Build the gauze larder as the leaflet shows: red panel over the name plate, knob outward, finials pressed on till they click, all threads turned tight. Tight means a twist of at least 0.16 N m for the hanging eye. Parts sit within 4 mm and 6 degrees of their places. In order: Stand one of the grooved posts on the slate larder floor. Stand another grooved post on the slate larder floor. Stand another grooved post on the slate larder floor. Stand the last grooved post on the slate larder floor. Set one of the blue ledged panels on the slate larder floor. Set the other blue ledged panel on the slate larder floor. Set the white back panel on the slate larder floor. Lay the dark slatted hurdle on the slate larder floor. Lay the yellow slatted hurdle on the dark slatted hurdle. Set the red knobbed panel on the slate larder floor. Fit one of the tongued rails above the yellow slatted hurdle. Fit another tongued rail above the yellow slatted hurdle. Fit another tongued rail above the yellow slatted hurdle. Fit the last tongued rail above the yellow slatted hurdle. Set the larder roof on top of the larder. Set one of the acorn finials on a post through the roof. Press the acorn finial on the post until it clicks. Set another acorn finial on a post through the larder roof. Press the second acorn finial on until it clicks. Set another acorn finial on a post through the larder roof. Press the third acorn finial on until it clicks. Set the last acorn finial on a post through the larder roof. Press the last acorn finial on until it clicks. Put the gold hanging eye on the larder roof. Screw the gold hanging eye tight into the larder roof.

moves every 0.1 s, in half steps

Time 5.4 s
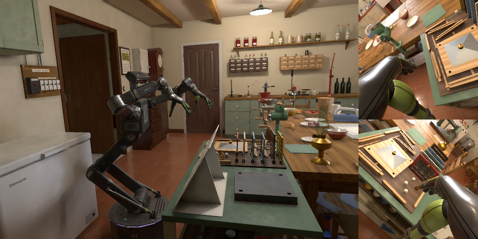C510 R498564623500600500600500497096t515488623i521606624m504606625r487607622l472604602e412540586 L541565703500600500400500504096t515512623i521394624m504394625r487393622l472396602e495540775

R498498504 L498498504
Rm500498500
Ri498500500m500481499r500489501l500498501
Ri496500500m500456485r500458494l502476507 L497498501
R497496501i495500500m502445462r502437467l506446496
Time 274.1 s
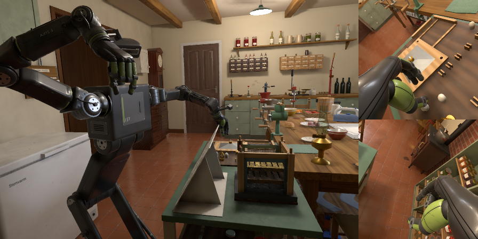C510 R460514420500600500587500451022t515521624i515572625m506543574r490540566l479539560e368494431 L567595615509599494450500413030t515476625i524431625m506431625r490460566l479461560e501533654

L488520625504462505500
L492520627503462504500
L494520626502462505500
L497520625502464505500e478508507
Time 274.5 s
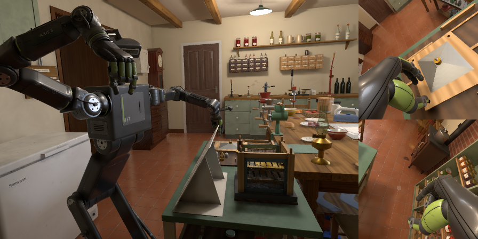C510 R460514420500600500587500451022t515521624i515572625m506543574r490540566l479539560e368494431 L565600639507600498473500404030t515476625i524431625m506431625r490460566l479461560e492533658

L497520625502462505500
L497520625502462505500
L498520623502464505500
L500518615503466504500
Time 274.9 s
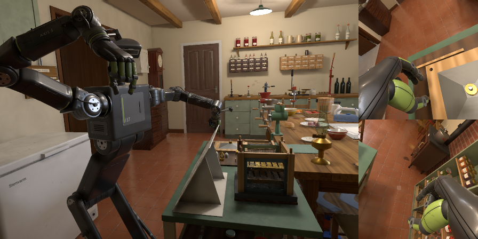C510 R460514420500600500587500451022t515521624i515572625m506543574r490540566l479539560e368494431 L564605670502600499504499400030t515476625i524431625m506431625r490460566l479461560e492534659

L497514607503468504500
L498510585501474503500
L500508559501482503500
L500504530502490501500
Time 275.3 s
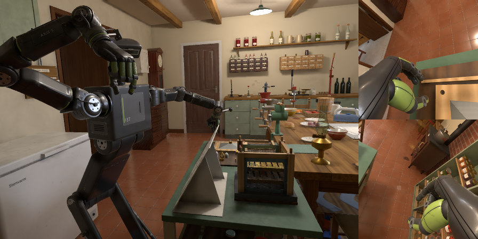C510 R460514421500600500587500451022t515521624i515572625m506543574r490540566l479539560e368494431 L564608689500600499523499403030t515476625i524431625m506431625r490460566l479461560e498534656

L500498509
L498496499
hold
hold
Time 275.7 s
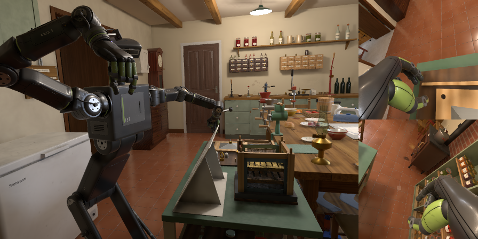C510 R460514420500600500587500451022t515521624i515572625m506543574r490540566l479539560e368494431 L564608690500600500525500403030t515476625i524431625m506431625r490460566l479461560e498534655

hold
L499498497
L500496496
L500496496
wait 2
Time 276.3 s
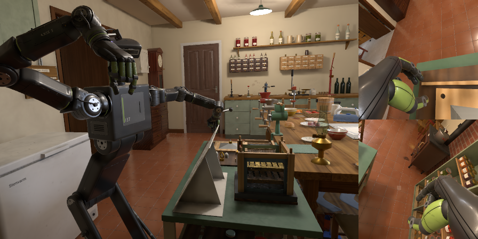C510 R460514420500600500587500451022t515521624i515572625m506543574r490540566l479539560e368494431 L564608690500600500525500403030t515476625i524431625m506431625r490460566l479461560e498534655

hold
B499502498
B496508493
B491516485
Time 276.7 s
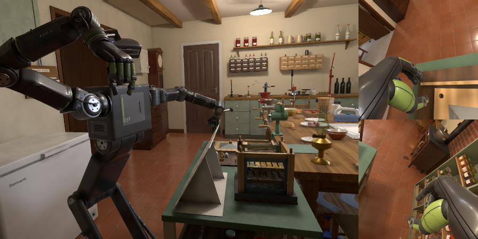C510 R458514421500600500586500450022t515521624i515572625m506543574r490540566l479539560e367494433 L566608689500600501523501403030t515476625i524431625m506431625r490460566l479461560e499534656

B485526476
B480535467
B477543460
B474550455
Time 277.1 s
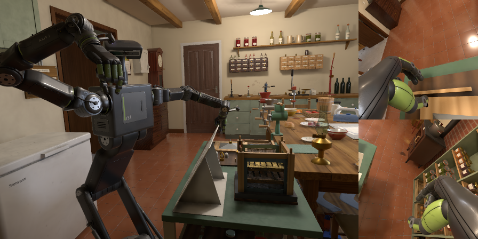C510 R446514437501600500581500441022t515521624i515572625m506543574r490540566l479539560e358494455 L581608693500600500513500401030t515476625i524431625m506431625r490460566l479461560e510534664

B471555450
B470559446
B469560444
B469561444
